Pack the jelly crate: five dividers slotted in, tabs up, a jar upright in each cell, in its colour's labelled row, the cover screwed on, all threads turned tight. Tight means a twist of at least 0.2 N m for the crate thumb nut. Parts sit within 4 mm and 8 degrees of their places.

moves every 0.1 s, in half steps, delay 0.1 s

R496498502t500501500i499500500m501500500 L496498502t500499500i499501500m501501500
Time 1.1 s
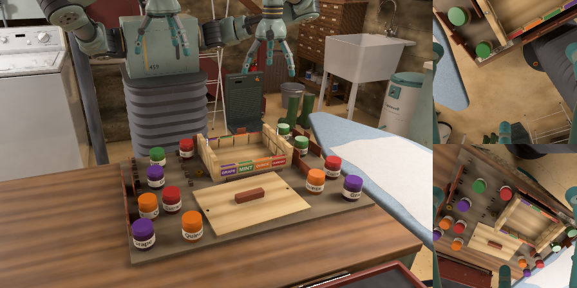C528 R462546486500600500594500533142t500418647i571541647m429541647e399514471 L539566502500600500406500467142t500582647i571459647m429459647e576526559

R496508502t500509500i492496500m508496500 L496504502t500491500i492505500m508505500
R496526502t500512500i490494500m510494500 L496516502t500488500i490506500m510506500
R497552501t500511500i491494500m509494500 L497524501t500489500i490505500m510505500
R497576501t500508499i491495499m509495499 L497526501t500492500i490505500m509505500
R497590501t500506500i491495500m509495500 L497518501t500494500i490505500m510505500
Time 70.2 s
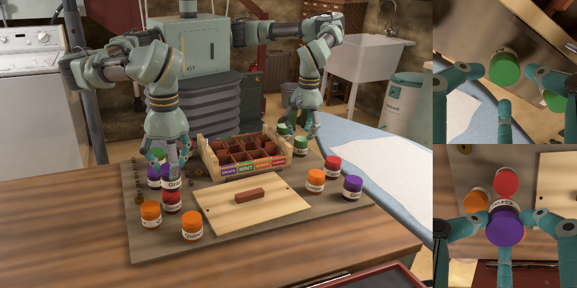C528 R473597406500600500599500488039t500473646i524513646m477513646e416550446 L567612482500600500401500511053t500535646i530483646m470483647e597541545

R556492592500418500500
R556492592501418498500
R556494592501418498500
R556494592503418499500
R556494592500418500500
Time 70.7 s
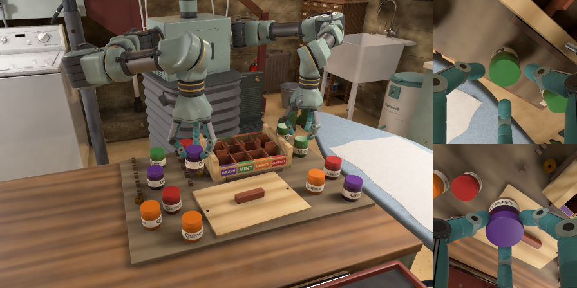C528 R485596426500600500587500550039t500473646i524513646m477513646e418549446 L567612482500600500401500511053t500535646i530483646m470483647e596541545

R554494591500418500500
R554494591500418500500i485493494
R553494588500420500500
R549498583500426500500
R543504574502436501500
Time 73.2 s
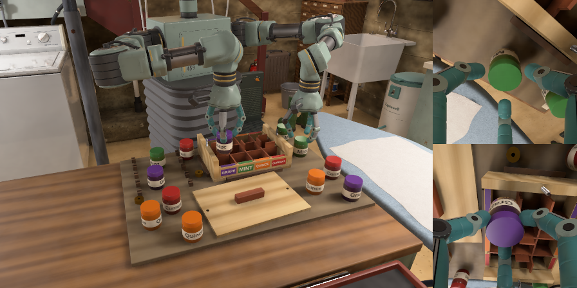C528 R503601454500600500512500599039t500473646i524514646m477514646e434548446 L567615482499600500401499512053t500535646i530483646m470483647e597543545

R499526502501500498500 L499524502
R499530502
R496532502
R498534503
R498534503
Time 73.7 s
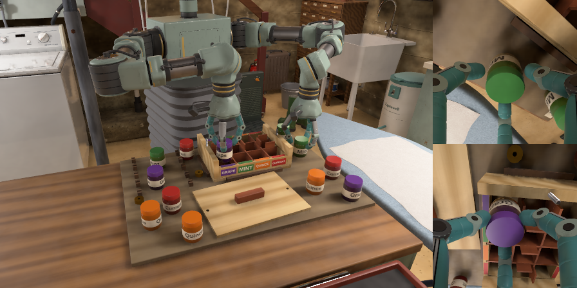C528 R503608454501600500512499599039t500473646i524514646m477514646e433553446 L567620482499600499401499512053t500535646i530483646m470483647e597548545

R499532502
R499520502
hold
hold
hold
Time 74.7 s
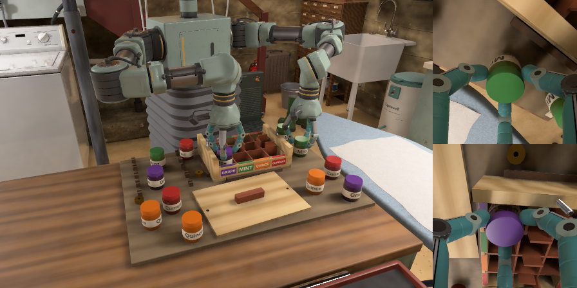C528 R504613454501600501513499599042t500471647i525514646m475515647e433557446 L567620481499600499401499513042t500530646i526485646m476486646e597548545

R492458497 Lt500499500i500500501m500501500
R476456471500510500500 Lt500495498i494503498m506504497
R454470442500522500500t500499500i501501500m499501500 L499496502t500491496i489507495m511507494
R435490416500534500500t500499500i501501500 L499478502500498500500t500489496i487508494m513507494
R422502406499538502500t500499500 L497450501t500490496m512507495
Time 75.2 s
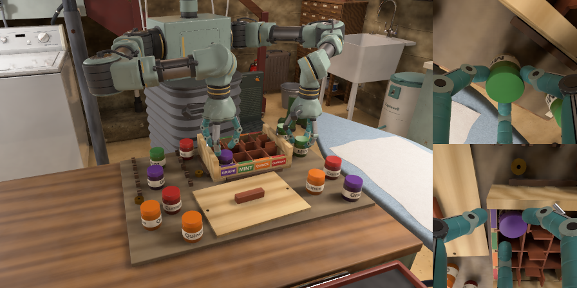C528 R499607448501600500521499598048t500468647i528516647m472516647e429553446 L567620482499600499401499513039t500528646i524486646m477487646e597548545

R418508401499540502500m499500500 L497414501i488507495
R418508401499540502500 L494392501
R420506402500540500500 L480386494500502500500
R420506402499540502500 L457398485500506500500
R421508401499540502500 L426436468500510500500
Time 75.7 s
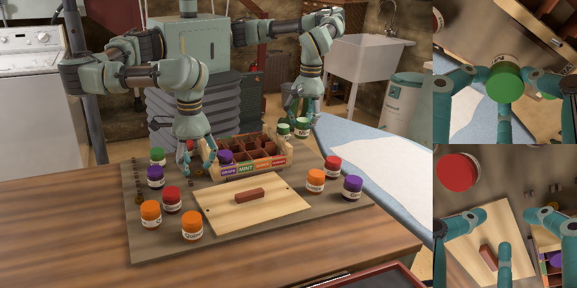C528 R481609426501600501549499587050t500467647i528516647m471516647e414554447 L565600481499600499401499513039t500528646i524486646m477486646e596537546

R421510401499540502500 L402474457501514498500
R423510402499538502500 L385502449501516498500
R425508408497536501500 L382508447501518498500
R438504426497530501500 L383508450500518500500
R452500444498524499500 L384508451500518500500
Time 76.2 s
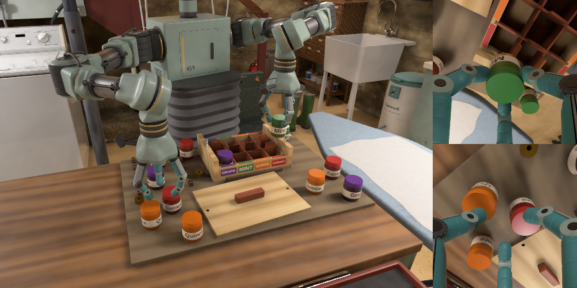C528 R463611403500600500573500569050t500467647i528516647m471516647e408554448 L542596470500600500403500524039t500528646i524486646m477486646e583532531

R474498470500514500500 L388508453498516499500
L394508455498516499500
R499496502499502502500 L414506465498514499500
L438504475499510502500
R501496506 L465500488
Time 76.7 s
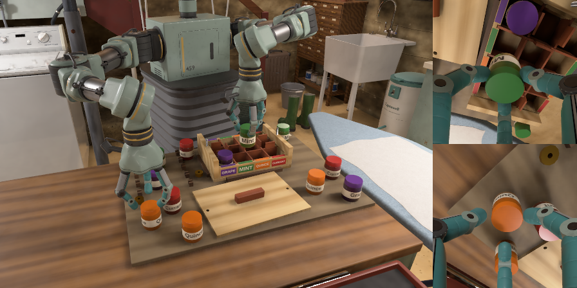C528 R458612397500600501579500562050t500467647i528516647m471516647e408554448 L519599460501600500407500536039t500528646i524486646m477486646e564533516

L486498496499502502500
hold
hold
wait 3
L501496506
L503496507
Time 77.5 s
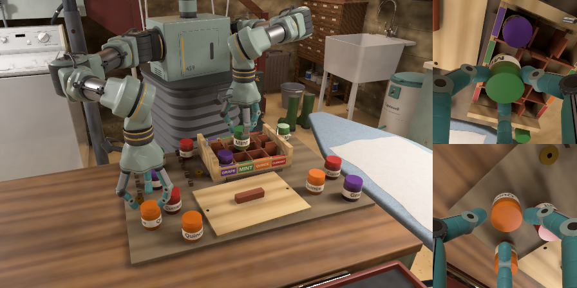C528 R458612397500600500579500562050t500467647i528516647m471516647e408554448 L516599458500600500407500537039t500528646i524486646m477486646e560534514

hold
hold
hold
R502514504t500498500i502501500m498501500 L500504504
R503530507 L500512504498500499500
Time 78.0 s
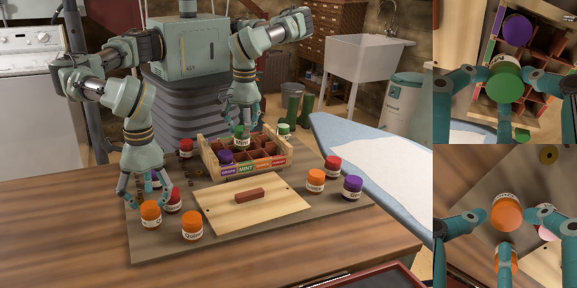C528 R458612398500600500579500562050t500467647i528516647m471516647e408554448 L516599459500600500407500537039t500528646i524486646m477486646e560534514

R503540507t500498500 L500518504
R501534506 L501518503
R501522503 L501520503
L501522503
L500524504
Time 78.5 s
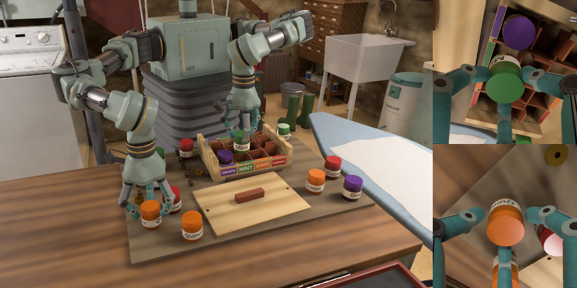C528 R459619398500600500579500562054t500465647i530517647m470517647e408558448 L516604458500600500407500537039t500528646i524486646m477486646e560536514

L501526506
L500530504e500532496
L501534503t500491497m511508496
L501534503
R500496504 L501534503
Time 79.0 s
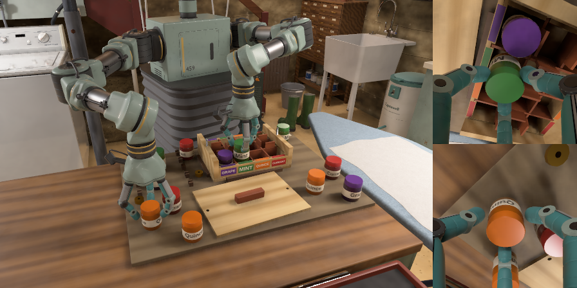C528 R459619398500600500579500562054t500465647i530517647m470517647e408559448 L516611459500600500407500537039t500528646i524486646m477486646e561542513

L500530504
L500526504
L501516506
hold
hold
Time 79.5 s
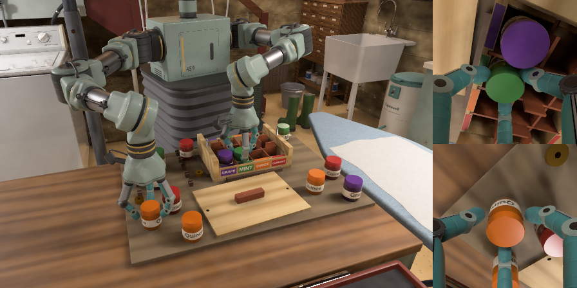C528 R459619398500600500579500562054t500465647i530517647m470517647e408559448 L516617459500600499407501537039t500528646i524486646m477487646e561546512

L501498503
hold
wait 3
R502496504
hold
hold
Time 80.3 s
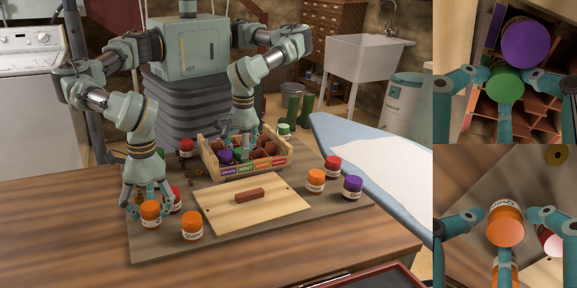C528 R459619398500600500579500562054t500465647i530517647m470517647e408559448 L516617459500600500407500537039t500528646i524486646m477487646e561546513

hold
Rt500504500i496498500m505497500 Lt500493497i491506496m509505496
R501496506500502500500t500510500i491495500 L501498503500502500500t500498499i497502499m503502499
Rt500505500i496497500m505497500 Lt500501500i501500500m499500500
Rt500505500i495497500m506497500 L500494504t500502500i502499500m498499500
Rt500503499i497498499m504498499 L500476504t500503500i503498500m497498500
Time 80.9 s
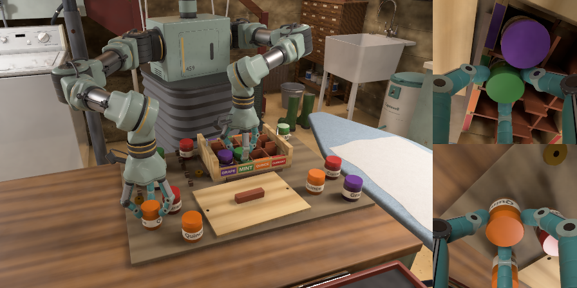C528 R459619398500600500579500561043t500471647i525515647m474515647e408559448 L516617458500600500408500538041t500530646i525486646m476486646e561546512

Rt500507497i491495496m508495496 L501450506498498499500
Rt500509497i490494496m509494496 L510418514t500501500
R500492504t500508497m509495496 L521402527m498499500
R500472504t500508497i490493496 L541414554m498499500
R501446503500498500500t500509497i489492496m511494496 L561442579t500501500i501499500
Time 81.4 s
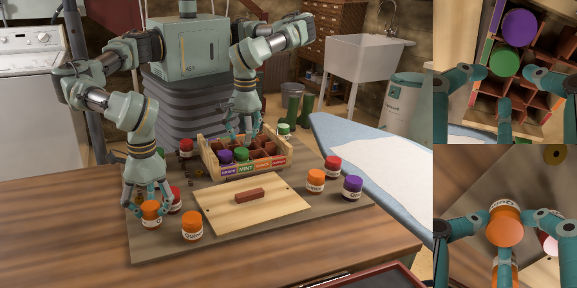C528 R459619398500600501579500561039t500472646i524514646m476513646e408559448 L518603461501600499407501537047t500532646i527484646m473484646e563538515

R502414504t500510496i487491494m512493495 L577478598502500501500
R509392508498496499500t500511496 L584498603e597504575
R526398526498490499500 L585510605e594514580
R547422549499480502500 L583514604
R570458573501468503500 L582514603
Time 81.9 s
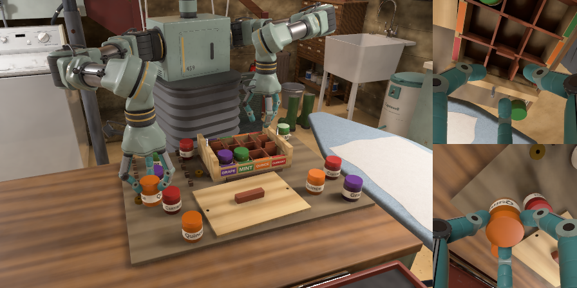C528 R461601400501600500577500564039t500473646i524514646m477513646e408549448 L536600482500600499407501537050t500533646i528483646m472484646e583534531

R588480586500462500500 L582516603
R596494591500458500500 L579522599
R598500592500458500500 L575534592
R597500594500458500500 L555544570
R597500594501458498500 L535548546502500501500
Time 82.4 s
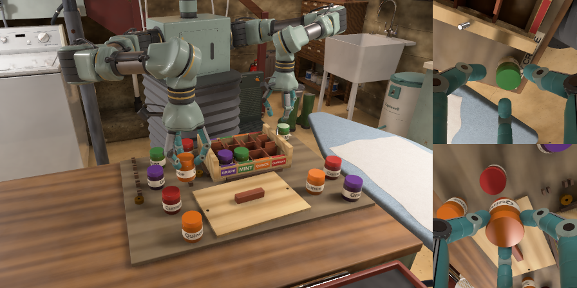C528 R481598418499600500554501584039t500473646i524514646m477513646e416546447 L553606503500600499407501537050t500533646i528483646m472484646e600537553

R595498593501458498500 L515534521
R594498590501458498500
R593498592500460500500
R595498593500460500500
R595498593500458500500
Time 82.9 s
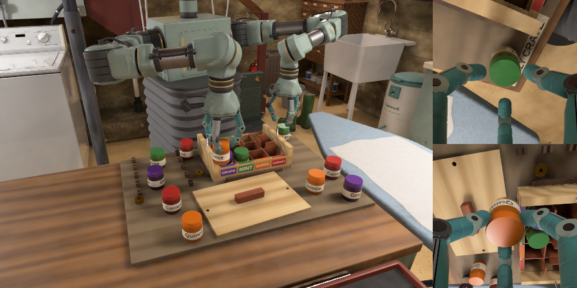C528 R503598439500600500525500597039t500473646i524514646m477513646e431546446 L557612507500600500407500537050t500533646i528483646m472484646e604541558

R595498593501458498500
R592498591501460498500
R586500585500462500500
R570500570500468500500
R552498552500476500500
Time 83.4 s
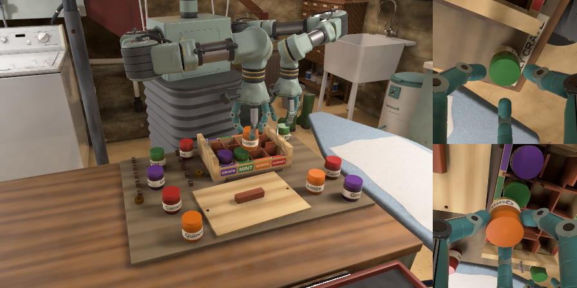C528 R524599458500600500494500600039t500473646i524514646m477513646e452545449 L557612507500600500407500537050t500533646i528483646m472484646e604541558

R527496529
hold
R498496503
hold
hold
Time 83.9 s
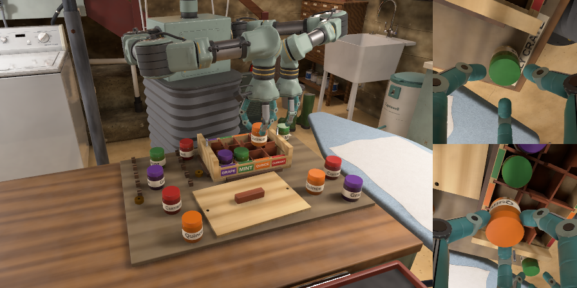C528 R530599463500600500486500599039t500473646i524514646m477513646e460545452 L557612507500600500407500537050t500533646i528483646m472484646e604541558

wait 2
R496498500 L497498501
L496498500
Ri487490494
L496498500
hold
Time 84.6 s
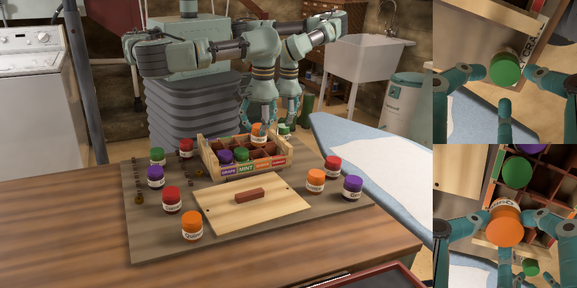C528 R529599463500600500486500599039t500473646i524514646m477513646e460545452 L557612507500600500407500537050t500533646i528483646m472484646e603541558

hold
R497504501 L499516502t500502500i502499500m498499500
R496514500501500498500 L499532502499500502500
R496522500 L499544502
R497524501 L499538502
R497526501 L497524501
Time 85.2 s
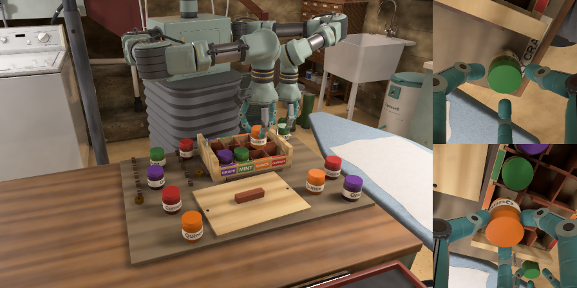C528 R529601463500600500486500599039t500473646i524514646m477513646e459547451 L557617507499600500407499537053t500535646i530482646m470483646e604544558

R497528501
R496532502
R496534502
R497538501
R497540501
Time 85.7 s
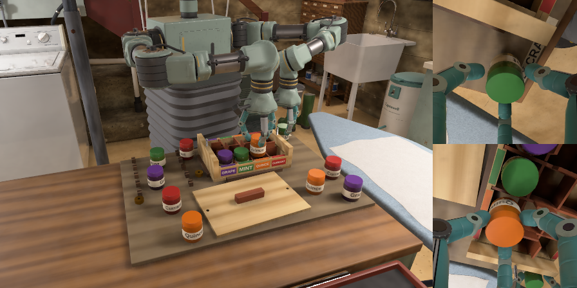C528 R529608463500600500486500599039t500473646i524514646m477513646e459552451 L557620507499600499407499537054t500535646i530482646m470483646e604546557

R497538501m511492495
R497532501
R496518502
R496506502
hold
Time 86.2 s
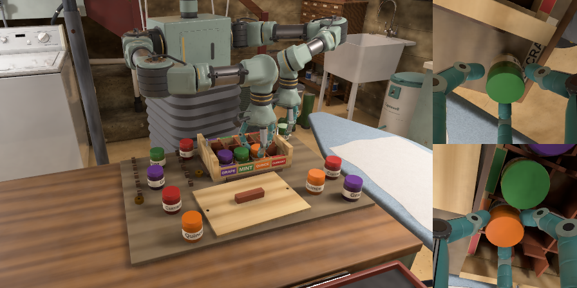C528 R529617463500600500486500599039t500472646i524514646m477513646e459557451 L557620507499600499407499537054t500535646i530482646m470483646e604546557

R499498502
hold
Rt500508497i490492496m508495497 Lt500497500i497502500m503502500
Rt500503499i497497499m503498499 Lt500490500i491505500m509505500
R497498501500502500500t500499500i501500500m499500500 L499498502500502500500t500498500i497502500m504502499
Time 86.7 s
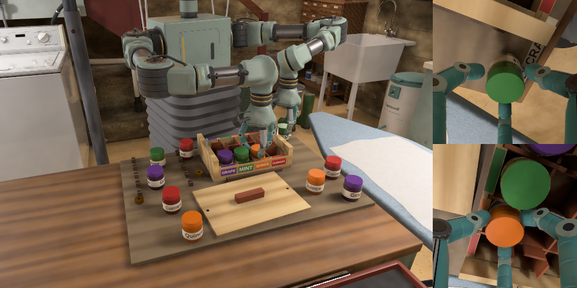C528 R529617463500600500486500599039t500472646i524514646m477513646e459557451 L557620507499600499407499537053t500534646i530482646m470483646e604546557

Rt500498500i502501500m498501500 Lt500499500m502501500
R497494501t500497500i503502500m497502500 Lt500499500i500501500m501500500
R497476501t500497500 Lt500494499i494504499m506504499
R497450501m498501500 Lt500490497i488507496m512507496
R492424495501502498500i501501500m498501500e494458498 Lt500488496i486508494m513508494
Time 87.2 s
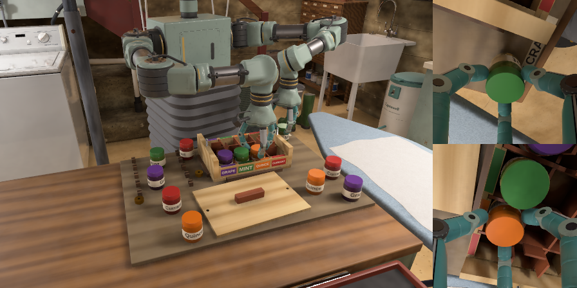C528 R529616463500600500487500599046t500469646i527516646m474515646e459557451 L557620507499600499408499538042t500529646i526485646m476486646e604546558

R486414484500508500500t500499500e489454498 L496494502
R469440455500524500500m499501500 L496476502i487507495m512507495
R455474429500540500500 L497452501500498500500
R443502410500552500500 L496422500
R439510405500554500500 L490400496
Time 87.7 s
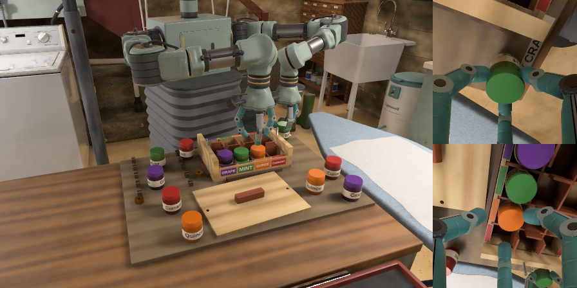C528 R525603456501600500499500600049t500467646i528516647m472516647e454549449 L557617507499600499408499538039t500528646i524486646m477487646e604544558

R441510406500554500500 L471392489500502500500
R440510408500554500500 L449400480500504500500
R442510409499554502500 L421432467501508498500
R441510406499554502500 L403466455501510498500
R441510406497552501500 L390494450501512498500
